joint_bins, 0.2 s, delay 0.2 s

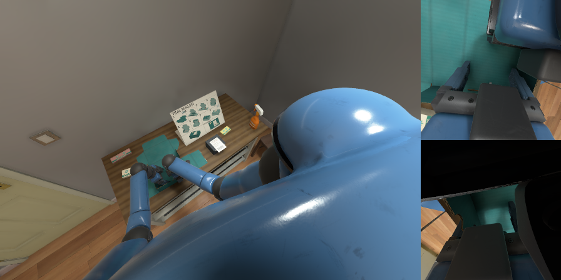R joints -25 11 72 -1 -82 -63, 460 -36 14, 2 0 -100, 100 -3 2, 77. L joints -14 14 68 19 -79 -81, 498 37 27, -1 -33 -94, -100 3 0, 89. Torso joints 718. Base. Camera 84 -40 907, 45 -31 -84, -57 -82 0

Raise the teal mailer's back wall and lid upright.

128 128 128 128 128 128 207 131 141 126 112 113 129 204 128 128 128 128
